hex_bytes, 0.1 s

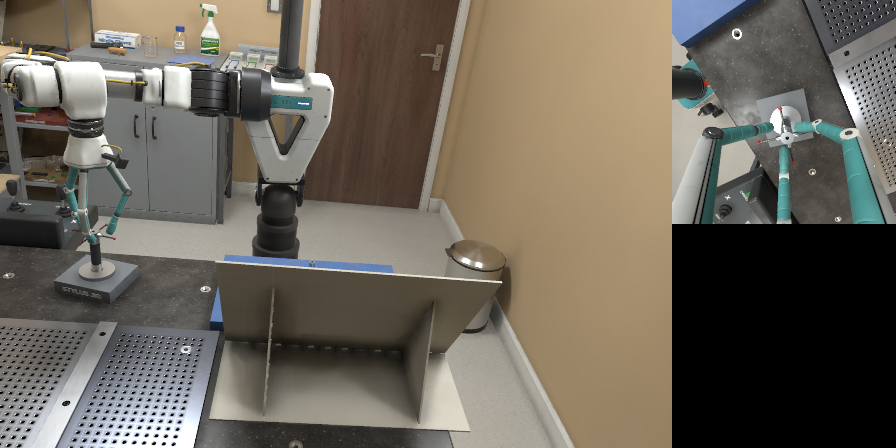R -416 558 972, 0 100 0, -82 0 -57, 36, tips 0 -25 199, 21 13 199, -21 12 199. Base. Camera 680, 5 45 89, 99 -11 0

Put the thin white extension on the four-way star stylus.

7F47FD7A6800800800CB38008008007F47F280180E7F0800800800800
